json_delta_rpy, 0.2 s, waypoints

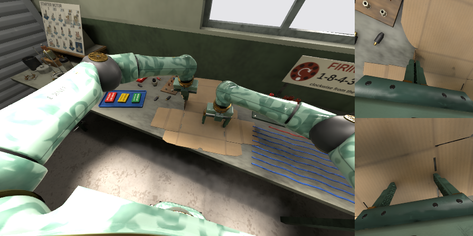R 545 -90 15, 3 0 -100, -1 -100 0, 96. L 645 77 72, 24 -1 -97, 0 -100 1, 3. Base. Camera 153 16 510, 61 13 -78, 22 -98 0

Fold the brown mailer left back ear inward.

{"right": {"position": {"x": 0.5, "y": -0.5, "z": -10.5}, "rotation": {"roll": -0.4, "pitch": -0.2, "yaw": -0.3}}, "left": {"position": {"x": -21.8, "y": 0.3, "z": 7.0}, "rotation": {"roll": 0.3, "pitch": -1.2, "yaw": -0.2}, "grip": 0.04}, "base": {"forward": 0.1, "left": 0.0, "turn_left": 0.0}}
